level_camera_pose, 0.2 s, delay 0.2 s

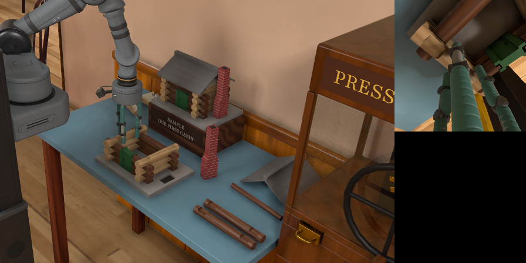R -185 905 1516, 0 100 0, 72 0 -69, 54. Base. Camera 997, 3 50 87, 100 -7 0
R454726629500600500572500431054 B500500500

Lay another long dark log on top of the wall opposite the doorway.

R458717625500600500567500425054
